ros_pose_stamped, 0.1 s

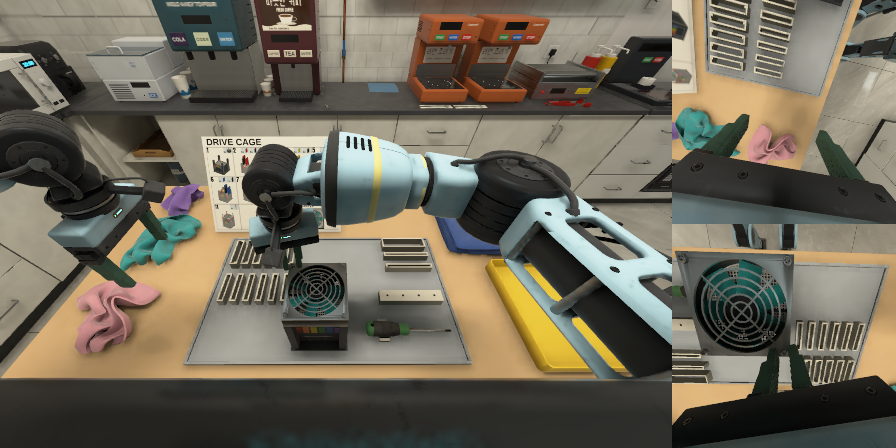R 392 91 188, 0 1 -100, -26 97 1, 15. L 366 347 244, 0 1 -100, -100 1 0, 93. Base. Head 0 46. Camera 116 0 587, 69 0 -72, 0 -100 0
right_pose: {position: {x: 0.3920, y: 0.0905, z: 0.1884}, orientation: {x: -0.129, y: 0.992, z: 0.004, w: 0.002}}
right_gripper: {position: 0.0154}
left_pose: {position: {x: 0.3662, y: 0.3471, z: 0.2445}, orientation: {x: -0.704, y: 0.710, z: 0.004, w: 0.002}}
left_gripper: {position: 0.0931}
base: {forward: 0.0000, left: 0.0000, turn_left: 0.000}
head: {pan: 0.002, tilt: 0.803}

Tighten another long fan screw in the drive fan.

right_pose: {position: {x: 0.3919, y: 0.0909, z: 0.1885}, orientation: {x: -0.361, y: 0.933, z: 0.001, w: 0.001}}
left_pose: {position: {x: 0.3663, y: 0.3472, z: 0.2445}, orientation: {x: -0.704, y: 0.710, z: 0.004, w: 0.002}}
head: {pan: 0.004, tilt: 0.803}
